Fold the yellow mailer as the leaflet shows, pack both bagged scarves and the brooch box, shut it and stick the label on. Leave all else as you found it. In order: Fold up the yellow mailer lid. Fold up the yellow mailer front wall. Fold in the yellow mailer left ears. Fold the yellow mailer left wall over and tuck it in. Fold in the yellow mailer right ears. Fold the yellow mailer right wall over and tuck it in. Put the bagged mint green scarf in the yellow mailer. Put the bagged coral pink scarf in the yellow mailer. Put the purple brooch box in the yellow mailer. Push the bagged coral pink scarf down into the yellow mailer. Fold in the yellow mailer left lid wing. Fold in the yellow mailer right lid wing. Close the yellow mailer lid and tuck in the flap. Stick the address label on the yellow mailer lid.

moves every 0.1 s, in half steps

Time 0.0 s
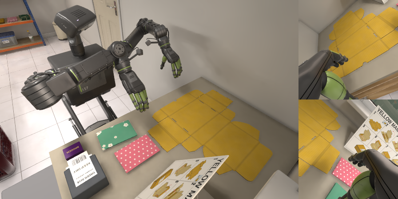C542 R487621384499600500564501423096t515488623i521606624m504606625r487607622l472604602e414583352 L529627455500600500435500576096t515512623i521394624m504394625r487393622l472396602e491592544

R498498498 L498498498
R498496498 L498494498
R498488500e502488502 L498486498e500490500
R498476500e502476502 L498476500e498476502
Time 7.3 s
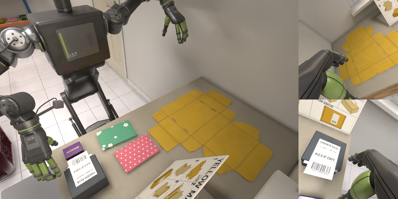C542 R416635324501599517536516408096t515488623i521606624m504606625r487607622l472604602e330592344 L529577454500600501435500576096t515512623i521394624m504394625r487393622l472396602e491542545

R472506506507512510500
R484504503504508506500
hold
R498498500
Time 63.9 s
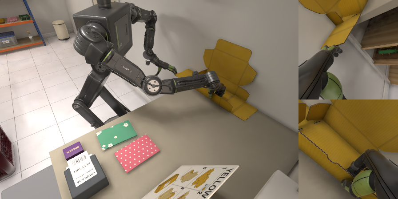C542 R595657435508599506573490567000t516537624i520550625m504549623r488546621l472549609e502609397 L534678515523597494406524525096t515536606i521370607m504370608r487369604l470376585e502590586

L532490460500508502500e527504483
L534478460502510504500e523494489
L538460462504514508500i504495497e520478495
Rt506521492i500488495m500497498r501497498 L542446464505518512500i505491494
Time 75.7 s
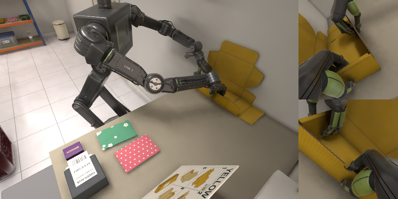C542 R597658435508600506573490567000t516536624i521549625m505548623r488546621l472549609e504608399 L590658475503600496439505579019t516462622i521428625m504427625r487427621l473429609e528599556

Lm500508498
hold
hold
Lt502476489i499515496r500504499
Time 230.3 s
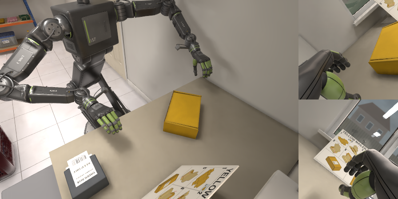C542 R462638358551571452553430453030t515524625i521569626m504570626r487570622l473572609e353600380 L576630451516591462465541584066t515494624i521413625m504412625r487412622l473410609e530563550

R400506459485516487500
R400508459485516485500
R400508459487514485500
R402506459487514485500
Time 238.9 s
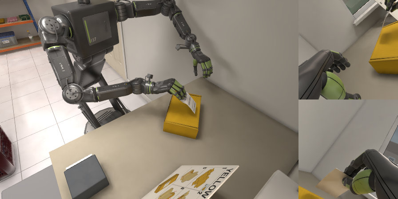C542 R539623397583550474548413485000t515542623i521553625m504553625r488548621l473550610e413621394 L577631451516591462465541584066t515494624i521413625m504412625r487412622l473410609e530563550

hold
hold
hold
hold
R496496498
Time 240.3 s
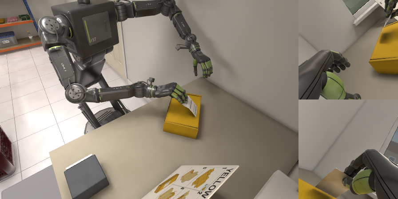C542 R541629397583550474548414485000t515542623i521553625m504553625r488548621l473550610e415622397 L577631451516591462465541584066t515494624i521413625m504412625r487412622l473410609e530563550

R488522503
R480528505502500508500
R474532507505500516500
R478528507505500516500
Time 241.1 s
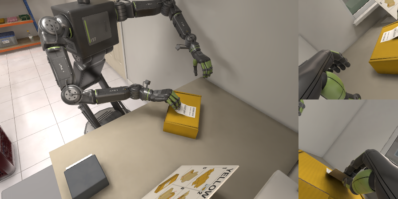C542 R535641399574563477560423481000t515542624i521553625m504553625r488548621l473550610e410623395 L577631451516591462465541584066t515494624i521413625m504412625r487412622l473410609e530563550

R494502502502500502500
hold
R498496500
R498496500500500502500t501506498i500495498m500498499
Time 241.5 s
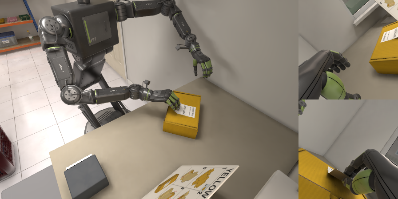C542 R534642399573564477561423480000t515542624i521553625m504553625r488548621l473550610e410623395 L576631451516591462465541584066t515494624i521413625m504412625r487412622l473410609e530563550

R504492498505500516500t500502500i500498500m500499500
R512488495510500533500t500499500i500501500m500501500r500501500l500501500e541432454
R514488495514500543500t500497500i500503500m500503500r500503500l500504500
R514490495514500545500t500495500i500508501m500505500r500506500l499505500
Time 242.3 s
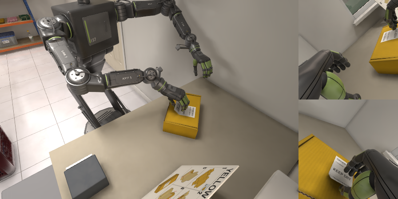C542 R538642397523597492593476471032t515521624i521569626m504568626r488567622l472569610e431593386 L577631451516591462465541584066t515494624i521413625m504412625r487412622l473410609e530563550

R506504500517500553500
R504508500517500547500t500498500
R502508502516500543500t500501501
R496506504509498527500t500502501i500498500m500499500r500493500l500493500
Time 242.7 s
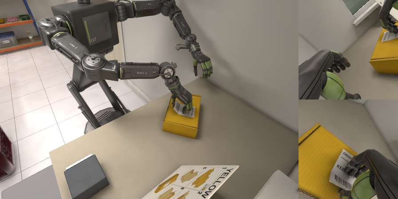C542 R539644397486599504594515470037t515517623i521568625m504569626r488570622l473572609e446584398 L577631451516591462465541584066t515494624i521413625m504412625r487412622l473410609e530563550

Rt500508500i500497499m500497499
R492502498500500502500t501512499i500495499
R494502498500502500500t501512499m500497499
R498500498t500510499i500496500m500497500r500498500l500498500
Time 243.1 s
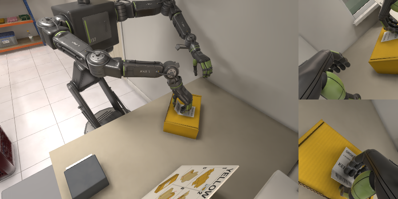C542 R538644397482598506594519471024t516526623i521564624m504566625r488563622l473565609e448583400 L576630451516591462465541584066t515494624i521413625m504412625r487412622l473410609e530563550

Rt499499501i500505501m500504501r500506500l500506500
Rt499496502i500506501r500507500l500507500
Rt499495502i500506501
R494498500t500493501i500509501m500506500r500506500l500506500
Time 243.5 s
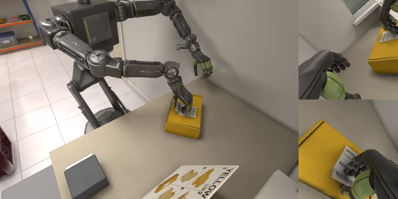C542 R539644397482598506594519471027t515525625i521566625m504568625r488569622l473571609e448583400 L577631451516591462465541584066t515494624i521413625m504412625r487412622l473410609e530563550

R484496501504500502500t500483499i500520500m499516500r500511500l500513500
R476496501510500505500t500483499i500522500m499518500r500511500
R478498499512500507500t500491499i500520499m500511500r500509500
R486502497512500507500t500499500i500513499m500505500
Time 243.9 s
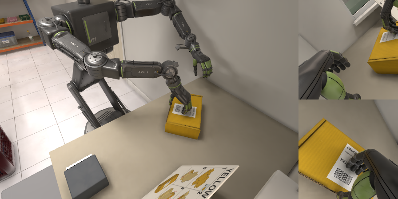C542 R536643398480597511593523472059t515509624i521584625m504584625r488581622l473584609e446584398 L576630451516591462465541584066t515494624i521413625m504412625r487412622l473410609e530563550

R484504499t500502500
R474506503i500504500
R468506504i501500501m500500501e477504475
R466506506500502502500i500495501m500498500e477502475
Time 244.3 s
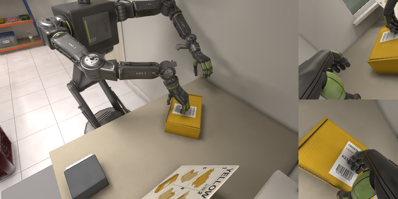C542 R532643399479597513593524473064t515511624i521595624m504585625r488582622l473584609e443584394 L577631451516591462465541584066t515494624i521413625m504412625r487412622l473410609e530563550

R468508506i500491501m500497500e479504481
R472508506500500502500i500490501
R496506500500500498500i500490501
R525506491498500492500i500491501
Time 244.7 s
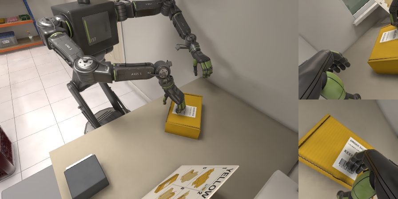C542 R529643399481597513594522472057t514511624i521584625m504582625r488582622l473584609e439585390 L576630451516591462465541584066t515494624i521413625m504412625r487412622l473410609e530563550

R541506486497500490500
R547506485497500488500
R547506485497500488500m500503501
R547506485497500488500i500503500
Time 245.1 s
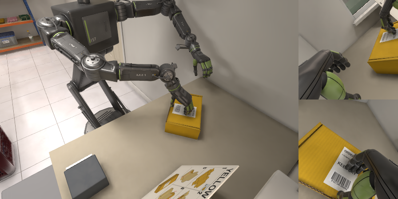C542 R540644396490599511595513472052t514511624i521577625m504579624r488582622l473584609e445585397 L576630451516591462465541584066t515494624i521413625m504412625r487412622l473410609e530563550

R545508484495500486500i500504500m500504502
R543508486495500488500i500505500m500505502
R525508491498500492500i500506500m500507502
R506506496m500508502
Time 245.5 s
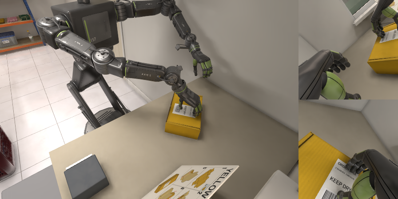C542 R549644394499600508596503472053t514511624i521581625m504578624r488582622l473584609e452584407 L576630451516591462465541584066t515494624i521413625m504412625r487412622l473410609e530563549

Ri500503500m500509502
hold
R492504500t500496500i500503500m500515502r500504500l500504500
R488482501t500488500i500511500m500523501r500512500l500510499
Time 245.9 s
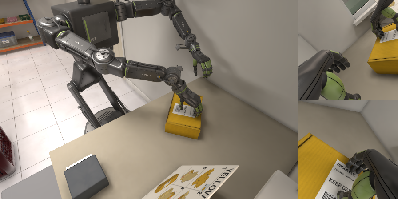C542 R550644393500600508596503472056t514511624i521584625m504580625r488583622l473585609e452584407 L576630451516591462465541584066t515494624i521413625m504412625r487412622l473410609e530563549

R480458503m500525500
R472446494498502500500m500511499
R463450484m500497500l500503499e467482448
R452460467498500498500m500492500e455482441
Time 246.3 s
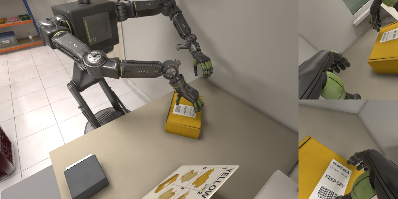C542 R545635392499600507596503471083t514500624i521594625m504601625r488594622l473594607e445582396 L577631451516591462465541584066t515494624i521413625m504412625r487412622l473410609e530563550

R443474451496500496500
R435480438496500494500m500497500
R431480434496500494500
R431480434496500496500
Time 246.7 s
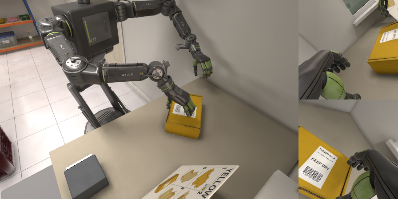C542 R532630379503600503596498471080t514499624i521594625m504595625r488594622l473596607e430581381 L576630451516591462465541584066t515494624i521413625m504412625r487412622l473410609e530563550

R429480436494500496500
R429480436494498496500
R431480436496498496500e432490466
R437484443496500496500
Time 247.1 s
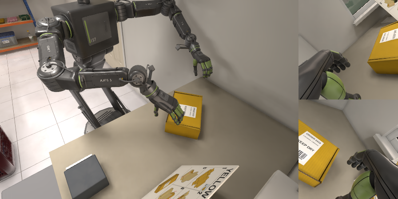C542 R517626365507600499596493472080t514499624i521594625m504595625r488594622l473596607e414580372 L576631451516591462465541584066t515494624i521413625m504412625r487412622l473410609e530563550

R447486451
R469490472498500498500
hold
R498498502
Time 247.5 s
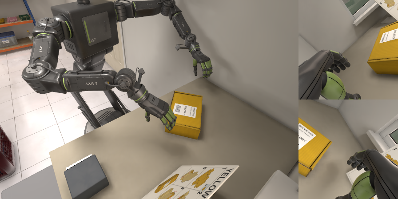C542 R510625358509600498595491472080t514499624i521594625m504595625r488594622l473596607e406579370 L576630451516591462465541584066t515494624i521413625m504412625r487412622l473410609e530563550

hold
hold
hold
R519506525500500502500
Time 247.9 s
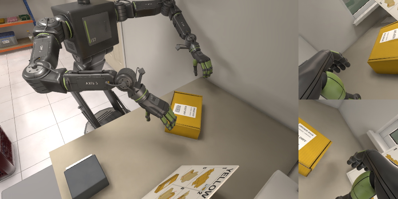C542 R510625358509600498595491471080t514499624i521594625m504595625r488594622l473596607e406579370 L576631451516591462465541584066t515494624i521413625m504412625r487412622l473410609e530563550

R541514552502500504500
R556518571502500506500
R562520577502500508500
R564520582502500506500e582502542
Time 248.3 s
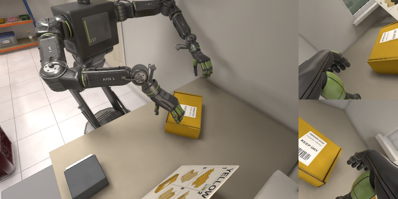C542 R521629372504600499596496472080t514499624i521594625m504595625r488594622l473596607e420581375 L577631451516591462465541584066t515494624i521413625m504412625r487412622l473410609e530563550

R564520582502500506500e577498548
R562518579502500506500
R562520579502500506500
R560518575502500506500
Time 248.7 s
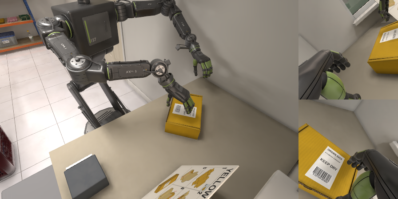C542 R536634390499600500596502472080t514499624i521594625m504595625r488594622l473596607e437581387 L577631451516591462465541584066t515494624i521413625m504412625r487412622l473410609e530563550

R554520569502500506500
R541522550502500504500
R524526531502500502500
R511528513500500502500
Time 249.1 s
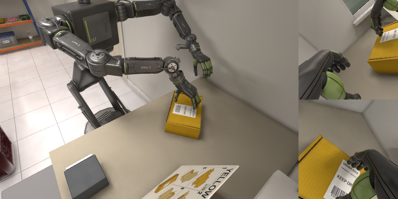C542 R546639401494600502596506472080t514499624i521594625m504595625r488594622l473596607e448583401 L577631451516591462465541584066t515494624i521413625m504412625r487412622l473410609e530563550

R504528500500500502500
R498518498
hold
hold
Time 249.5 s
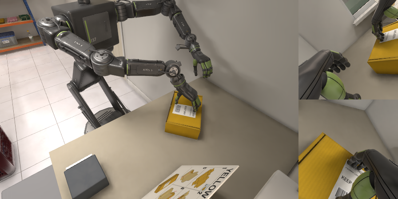C542 R547643401493600502596507472080t514499624i521594625m504595625r488594622l473596607e450584404 L576631451516591462465541584066t515494624i521413625m504412625r487412622l473410609e530563550

hold
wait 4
R494498500
R492500502
R484502503
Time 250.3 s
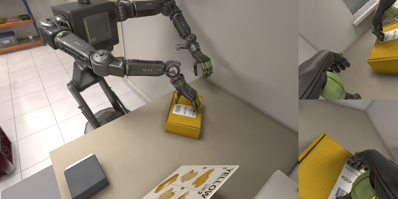C542 R547644401493600502596507472080t514499624i521594625m504595625r488594622l473596607e450585404 L577631451516591462465541584066t515494624i521413625m504412625r487412622l473410609e530563550

R472502506502500502500
R461502510502500504500
R459502512502500506500m500498500
R459500512502500506500
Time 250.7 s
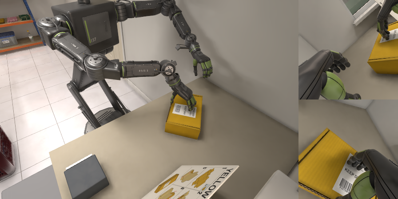C542 R540644403492600502596508472081t514499624i521594625m504596625r488594622l473596607e445586397 L576630451516591462465541584066t515494624i521413625m504412625r487412622l473410609e530563550

R459500510502500506500m500497500
R459500510502500506500
R459500512504500508500m500495500
R459500512m500494500
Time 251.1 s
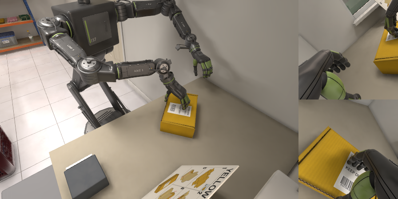C542 R532643406489599503595512472081t514499624i521595625m504597625r488594622l473596607e440587392 L577631451516591462465541584066t515494624i521413625m504412625r487412622l473410609e530563550

R459500512502502506500m500494501
R468500508502500506500m500493501
R482500505
hold
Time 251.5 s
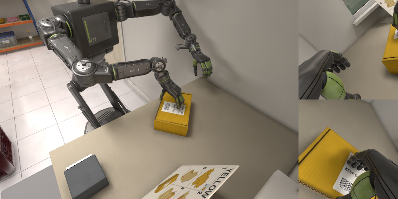C542 R527643407486599504595514472079t514499624i521595625m504593625r488594622l473596607e437587389 L576630451516591462465541584066t515494624i521413625m504412625r487412622l473410609e530563550

hold
R496502500
R496484500
R496458500m500498500
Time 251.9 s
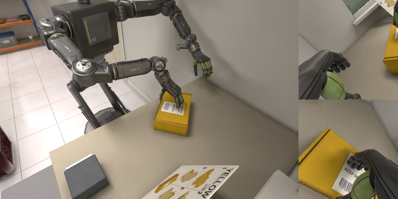C542 R527641407485599504595515472078t514499624i521595625m504591626r488594622l473596607e437587389 L577631451516591462465541584066t515494624i521413625m504412625r487412622l473410609e530563550

R494440492m500501500
R487444477500500498500m500503500
R474458459498500494500m500503500
R461472436498500492500m500502500
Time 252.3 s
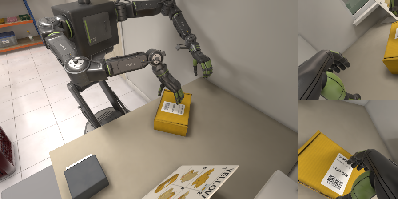C542 R523631401488599503595512472079t514499624i521595625m504593626r488594622l473596607e433582384 L577631451516591462465541584066t515494624i521413625m504412625r487412622l473410609e530563550

R452482421499500490500e438494455
R449484413497500488500
R449480411497500488500
R449482413497500490500
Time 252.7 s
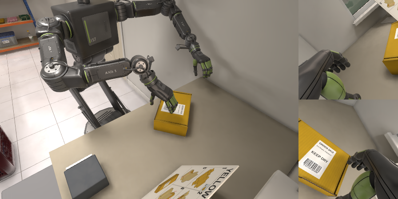C542 R513627381497600501596503472080t514499624i521595625m504594626r488594622l473596607e417581374 L576630451516591462465541584066t515494624i521413625m504412625r487412622l473410609e530563550

R449482413497500490500
R447482411497500488500
R450484417497500488500e437494481
R456486426499500490500e451490485
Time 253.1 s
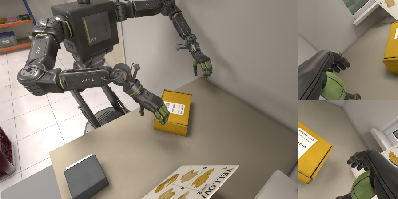C542 R503624363506600499596494472080t514499624i521595625m504594626r488594622l473596607e402581369 L576630451516591462465541584066t515494624i521413625m504412625r487412622l473410609e530563550

R471488450498500494500
R485494477
hold
hold
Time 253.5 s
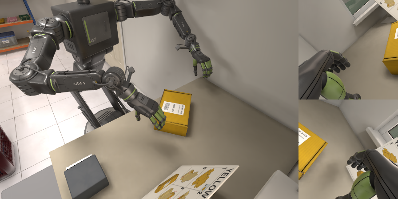C542 R500623358507600498596492472080t514499624i521595625m504594626r488594622l473596607e397580368 L576631451516591462465541584066t515494624i521413625m504412625r487412622l473410609e530563550

hold
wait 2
R500498502
hold
R498498502
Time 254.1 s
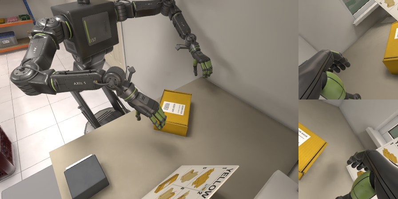C542 R501623358507600498596493472080t514499624i521595625m504594626r488594622l473596607e397580368 L576630451516591462465541584066t515494624i521413625m504412625r487412622l473410609e530563550

hold
hold
hold
hold
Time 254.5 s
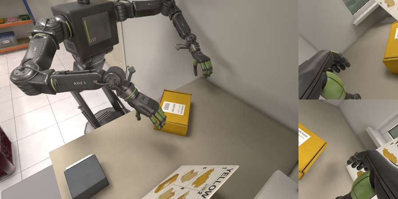C542 R500623358507600498596493472080t514499624i521595625m504594626r488594622l473596607e397580368 L576630451516591462465541584066t515494624i521413625m504412625r487412622l473410609e530563550

hold
hold
hold
hold
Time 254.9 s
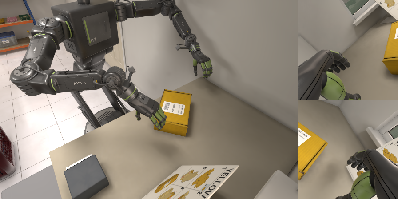C542 R500623358507600498596493472080t514499624i521595625m504594626r488594622l473596607e397580368 L576630451516591462465541584066t515494624i521413625m504412625r487412622l473410609e530563550

done
